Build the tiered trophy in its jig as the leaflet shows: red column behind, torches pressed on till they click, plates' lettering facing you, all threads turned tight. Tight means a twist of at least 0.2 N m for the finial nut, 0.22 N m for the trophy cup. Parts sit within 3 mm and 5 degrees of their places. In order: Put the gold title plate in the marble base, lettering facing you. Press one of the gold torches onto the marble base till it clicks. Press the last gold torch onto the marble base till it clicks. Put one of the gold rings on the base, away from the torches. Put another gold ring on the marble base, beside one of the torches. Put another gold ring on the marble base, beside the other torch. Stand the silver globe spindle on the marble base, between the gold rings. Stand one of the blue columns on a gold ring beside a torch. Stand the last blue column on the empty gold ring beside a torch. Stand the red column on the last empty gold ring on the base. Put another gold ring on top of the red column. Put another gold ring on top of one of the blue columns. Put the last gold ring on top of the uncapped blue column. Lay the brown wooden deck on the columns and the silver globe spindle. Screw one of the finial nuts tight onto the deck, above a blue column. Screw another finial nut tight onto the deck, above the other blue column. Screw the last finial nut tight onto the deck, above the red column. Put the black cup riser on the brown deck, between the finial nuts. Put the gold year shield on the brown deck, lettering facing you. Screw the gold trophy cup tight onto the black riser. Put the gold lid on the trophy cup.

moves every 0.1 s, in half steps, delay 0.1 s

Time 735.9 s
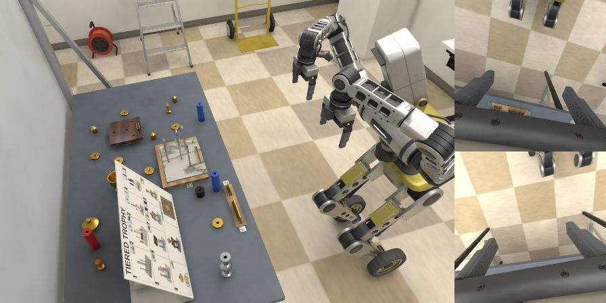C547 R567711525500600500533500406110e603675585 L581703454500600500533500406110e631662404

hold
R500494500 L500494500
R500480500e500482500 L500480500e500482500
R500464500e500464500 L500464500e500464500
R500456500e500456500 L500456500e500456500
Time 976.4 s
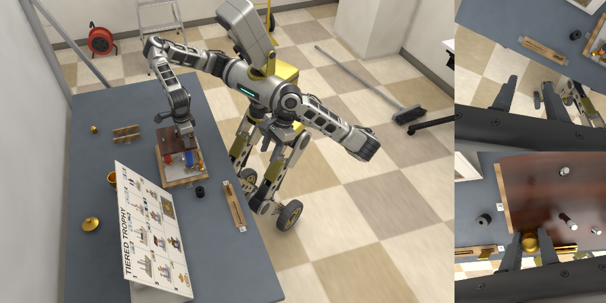C547 R451739481500600499470500596025e424673548 L526707434474595485451500587042e599695433

R502500504500610500500
R501500502500608500500
R501500502500594500500
R501500502500556500500
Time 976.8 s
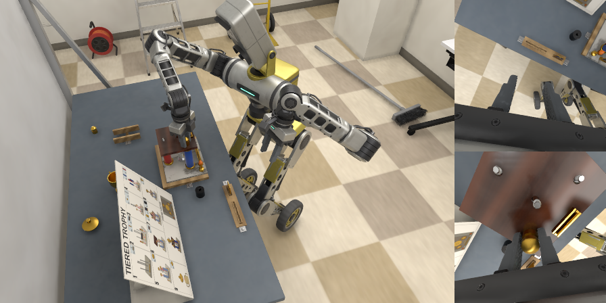C547 R451739482500600500558500582025e429666548 L526707434474595485451500587042e599695433

hold
hold
hold
R500500500500500500510
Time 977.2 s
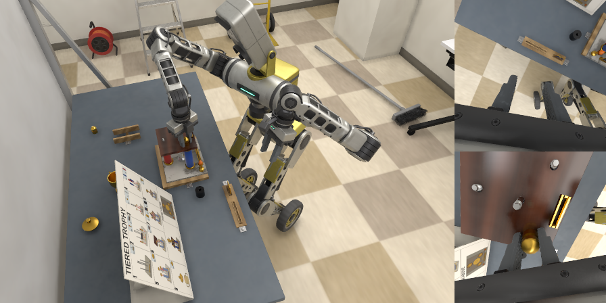C547 R451739482500600500570500571025e429665548 L526707434474595485451500587042e599695433

R500500500500500500509
hold
hold
R500500500500484500500
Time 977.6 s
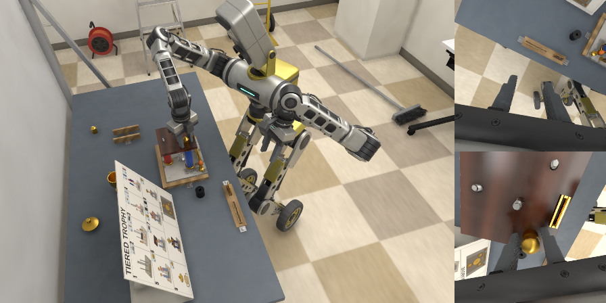C547 R451739482500600500570500571034e429665548 L526707434474595485451500587042e599695433

R500500500500444500500
R500500500500410500500
R500500500500394500500e484524499
R500500500500390500500
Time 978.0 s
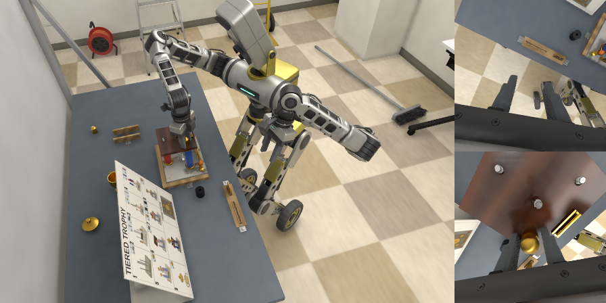C547 R451739482500600500519500598034e426670548 L526707434474595485451500587042e599695433

R500500500500390500500
R500502500500390500500
R500500500500390500500
R500500500500390500500e488520499
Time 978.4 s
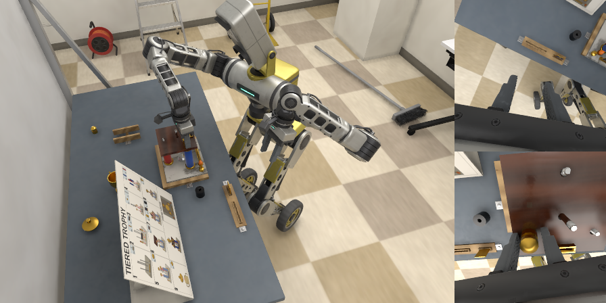C547 R452739482500600500448500586034e423674548 L526707434474595485451500587042e599696433

R500500500500390500500
R500500500498390501500
R500500500500390500500
R500500500500390500500
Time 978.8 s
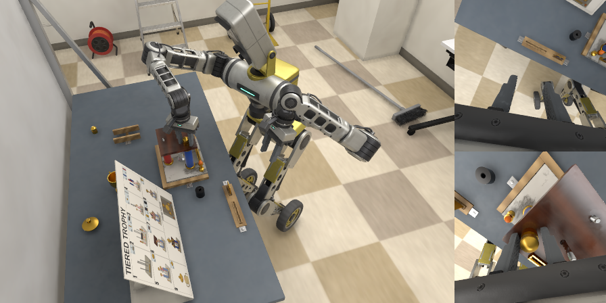C547 R451739482500600500400500509034e420681547 L526707434474595485451500587042e599695433

R502500499500390500500e495514498
R500502500500390500500
R500500500500390500500
R500500500500390500500
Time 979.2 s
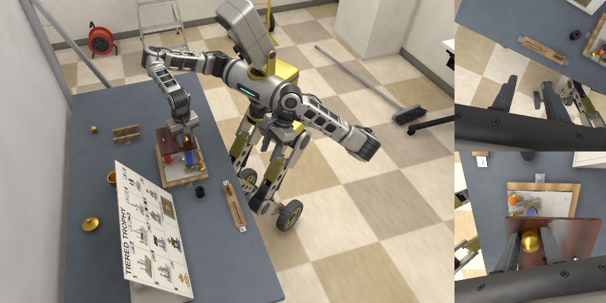C547 R451739482500600500427500432034e419685546 L526707434474595485451500587042e599695433

R500500500498390501500
R500500500500390500500e495516498
R500500500500390500500
R500500500500390500500
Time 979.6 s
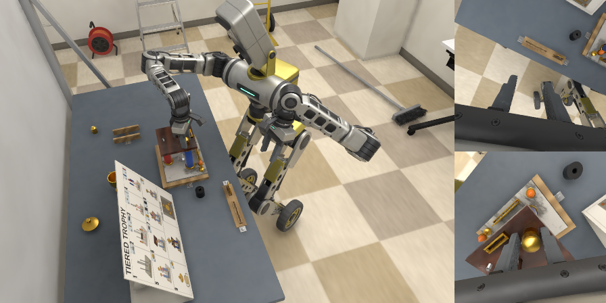C547 R451739482500600500501500400034e418689546 L526707434474595485451500587042e599695433

R500502500500390500500e498512496
R500500500500390500500
R500500500500388500500
R500500500500388500500
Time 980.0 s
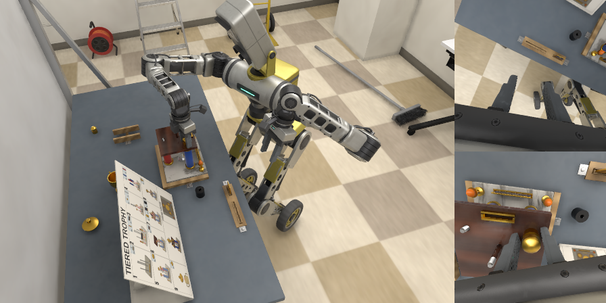C547 R452739482501600500568499426034e417691545 L526707434474595485451500587042e599696433

R500500500498390501500
R500500500498392501500e499508498
R500500500501394502500
R500500500501412502500
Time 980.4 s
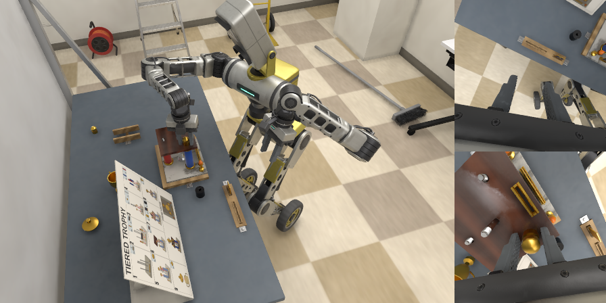C547 R451739482500600500599500510034e417695544 L526707434474595485451500587042e598696433

R500502500500452500500
R500500500
hold
R500500500500502500466
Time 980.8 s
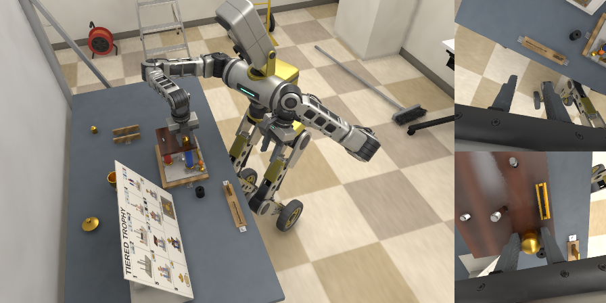C547 R451739482500600500595500531034e416696544 L526707434474595485451500587042e598696433

R500500500
R500500500500500500500
hold
R500500500500508500500
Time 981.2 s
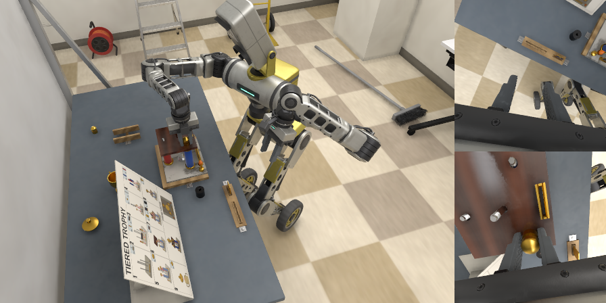C547 R451739482500600500595500531024e416696544 L526707434474595485451500587042e598696433

R500500500500532500500
R500500500500558500500
R500500500500584500500
R500500500500602500500e502484504
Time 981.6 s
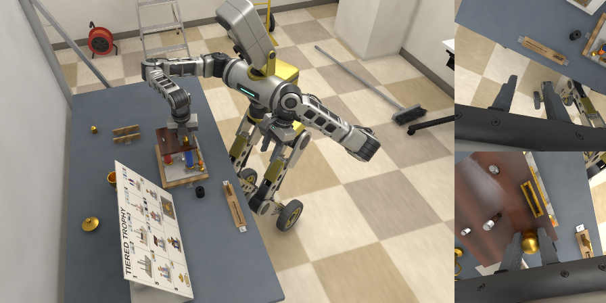C547 R452739482500600499599500490024e417695544 L526707434474595485451500587042e598696433

R498500501500610500500
R498500501500612500500
R498500501500610500500e503482505
R498500501500610500500
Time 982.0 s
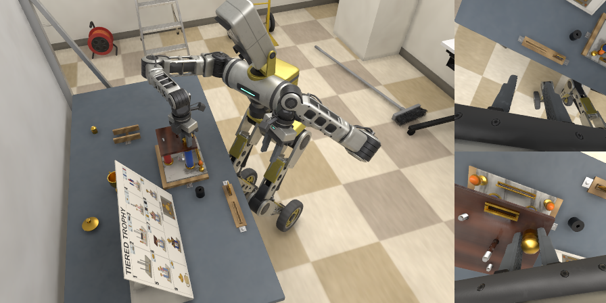C547 R452739482500600499567500426024e417692545 L526707434474595485451500587042e599695433

R498500501499612498500
R496500502499612498500
R496500502499610498500e503482507
R496500502499610498500
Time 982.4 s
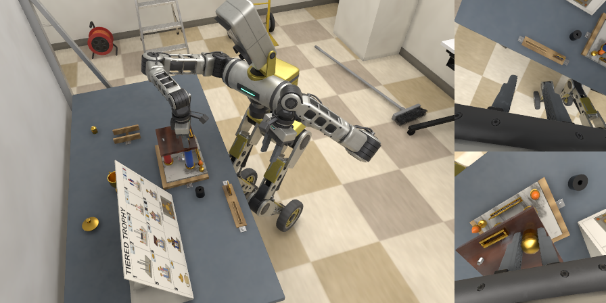C547 R452739481500600500480500402024e418688545 L526707434474595485451500587042e599696433

R496500502500610500500
R497500504500610500500
R497500504500612500500e505478506
R497500504500612500500
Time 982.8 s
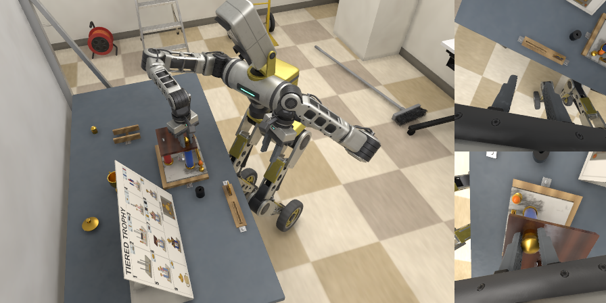C547 R452739481500600500420500440024e419685546 L526707434474595485451500587042e598696433

R498500505499610498500
R498500505499610498500
R498500505502610499500e510476506
R500500504502610499500
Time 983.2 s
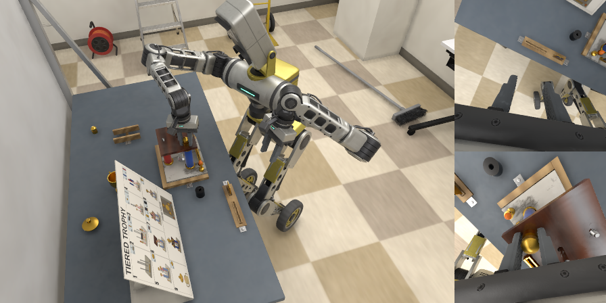C547 R452739481500600499402500519024e420681547 L526707434474595485451500587042e599695433

R500500504501612497500
R500500504501614497500
R499500503502614499500
R498500501500604500500e513472505
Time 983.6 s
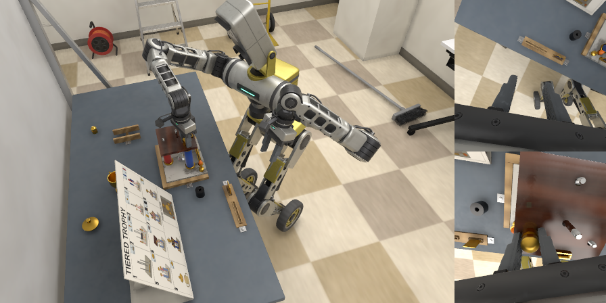C547 R452739482500600500457500590025e423675548 L526707434474595485451500587042e598696433

R496500502500584500500
R497500504500558500500
R499500503500530500500
R499500503500512500500
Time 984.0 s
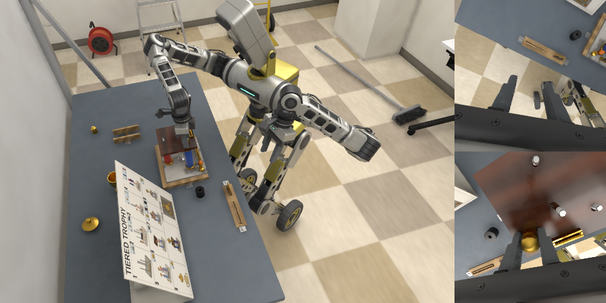C547 R452739482500600499499501600025e425672548 L526707434474595485451500587042e599695433

hold
hold
R500500500500500500500
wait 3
R500500500500500500511
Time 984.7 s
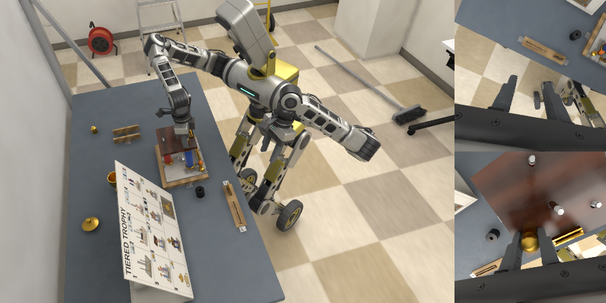C547 R452739482500600499500501600025e425671548 L526707434474595485451500587042e599695433

hold
hold
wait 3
R499476503500502500500
R498450505
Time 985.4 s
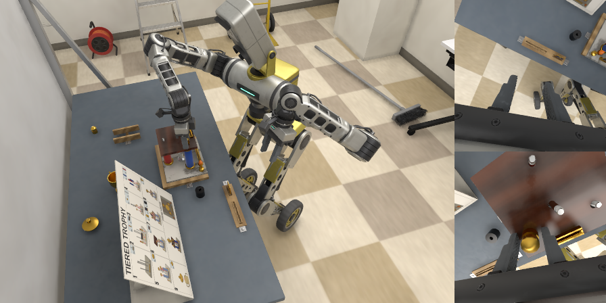C547 R452739481500600499500501600036e425671548 L526707434474595485451500587042e599695433

R496432511500494500500
R495428522500486500511
R489446543500478500500
R483472561502468499500
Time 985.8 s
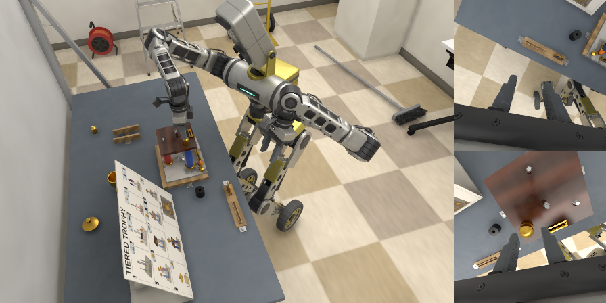C547 R451726484500600499496501600038e426667552 L526707434474595485451500587042e599695433

R480486569502462499500
R482488569500462500500
R483488570500464500500
R483492570503464501500
